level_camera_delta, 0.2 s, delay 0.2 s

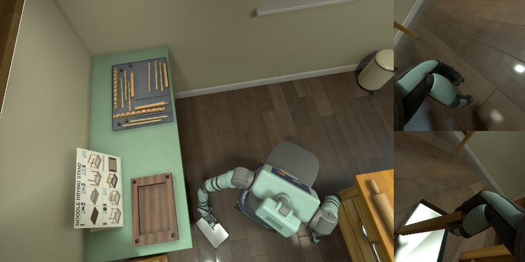R -11 2083 137, 7 99 -10, 43 -12 -90, 17, tips 11 22 104, 18 49 107, 3 54 106. L 730 2079 50, -1 98 20, -4 -20 98, 32, tips 13 -17 104, 18 -60 105, 3 -63 105. Base. Camera 2300, -6 91 41, 100 6 0

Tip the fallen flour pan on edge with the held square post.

R507502506501500500483t502510498i499490497m500498499 L500500500500500500499t500501500i500500500m500500500 B500500500
